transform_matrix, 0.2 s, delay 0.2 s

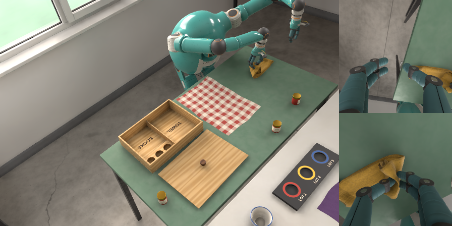R 418 149 65, -2 -18 -98, -13 -97 18, 1, tips 0 -8 142, 12 10 145, -12 10 145. L 437 446 153, 1 0 -100, 38 -93 1, 32, tips 0 25 146, 12 -24 147, -12 -24 147. Base. Camera 1593 -989 1368, -64 26 -72, 50 86 -13
right matrix: 0.991 -0.131 -0.021 0.418 -0.132 -0.974 -0.183 0.149 0.003 0.184 -0.983 0.065; gripper: 0.001; thumb: 0.000 -0.008 0.142; index: 0.012 0.010 0.145; middle: -0.012 0.010 0.145
left matrix: 0.926 0.378 0.012 0.437 0.378 -0.926 -0.002 0.446 0.010 0.006 -1.000 0.153; gripper: 0.032; thumb: 0.000 0.025 0.146; index: 0.012 -0.024 0.147; middle: -0.012 -0.024 0.147
base: 0.000 0.000 0.000

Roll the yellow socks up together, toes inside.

right matrix: 0.960 0.268 0.084 0.416 0.281 -0.915 -0.290 0.189 -0.001 0.302 -0.953 0.058; gripper: 0.000; thumb: 0.000 0.011 0.132; index: 0.012 -0.007 0.137; middle: -0.012 -0.007 0.136
left matrix: 0.926 0.378 0.012 0.437 0.378 -0.926 -0.003 0.446 0.010 0.007 -1.000 0.153; thumb: 0.000 0.024 0.146; index: 0.012 -0.023 0.147; middle: -0.012 -0.023 0.147
